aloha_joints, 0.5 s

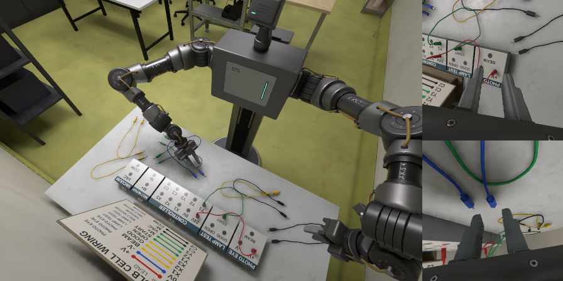R joints 84 42 -123 121 -13 -16 -106, 439 -99 54, 19 67 -72, -96 28 0, 26. L joints 126 32 -144 61 -75 65 -77, 580 394 329, -11 -38 -92, 12 91 -40, 26. Torso joints 737. Base. Camera 787 137 946, -49 -22 -84, -45 89 3
[2.202, 0.563, -2.511, 1.069, -1.301, 1.134, -1.346, 0.23, 1.466, 0.735, -2.144, 2.117, -0.225, -0.279, -1.843, 0.24, 0.737, 0.000, 0.000, 0.000]

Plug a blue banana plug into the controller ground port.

[2.203, 0.564, -2.510, 1.070, -1.301, 1.134, -1.346, 0.23, 1.416, 0.587, -2.130, 2.006, -0.263, -0.314, -1.788, 0.24, 0.737, 0.000, 0.000, 0.000]
